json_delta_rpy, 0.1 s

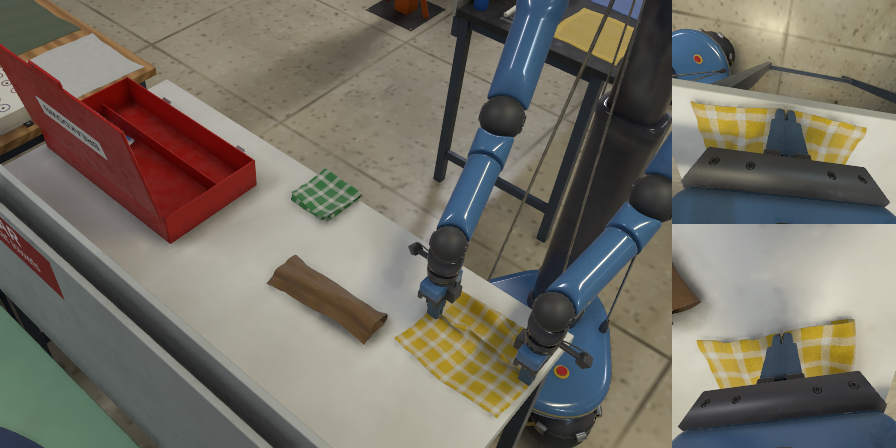R 568 -69 14, 0 0 -100, -100 0 0, 2. L 570 177 14, 0 0 -100, 100 0 0, 3. Base. Camera 1457 400 1305, -52 -46 -72, -68 74 3

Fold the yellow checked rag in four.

{"right": {"position": {"x": -1.1, "y": -0.2, "z": 8.9}, "rotation": {"roll": -0.1, "pitch": -0.7, "yaw": -0.7}, "grip": 0.00}, "left": {"position": {"x": 1.2, "y": -0.8, "z": 9.6}, "rotation": {"roll": 0.0, "pitch": -0.4, "yaw": -0.8}, "grip": 0.00}}
